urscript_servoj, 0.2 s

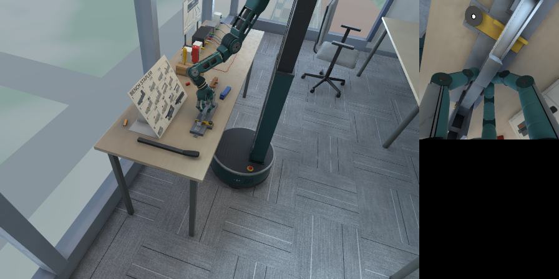R joints -47 26 47 31 -100 50, 293 309 61, -2 -2 -100, 100 -9 -2, 16, tips 0 -28 153, 9 5 149, -10 6 148. Torso joints 838. Base. Camera 62 1452 1024, 11 -68 -72, -97 -23 7
servoj([-0.8151, 0.4525, 0.8208, 0.5434, -1.7474, 0.8784])
rq_move(227)
set_thumb([0.000, -0.028, 0.153])
set_index([0.009, 0.005, 0.149])
set_middle([-0.010, 0.006, 0.148])
set_torso([0.838])
set_base([0.000, 0.000, 0.0000])

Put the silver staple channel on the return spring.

servoj([-0.8212, 0.4444, 0.8316, 0.5452, -1.7471, 0.8852])
rq_move(224)
set_index([0.010, 0.006, 0.149])
set_middle([-0.011, 0.007, 0.148])
set_base([0.000, 0.000, -0.0001])
